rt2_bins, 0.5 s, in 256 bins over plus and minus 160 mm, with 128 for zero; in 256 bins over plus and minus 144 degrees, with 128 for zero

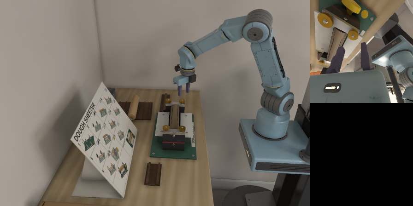R 474 -58 174, 0 1 -100, -70 -71 0, 42. Base. Camera 521 1126 783, 8 -86 -50, -100 -9 -1

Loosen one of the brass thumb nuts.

0 133 127 92 128 128 128 106 128 128 128
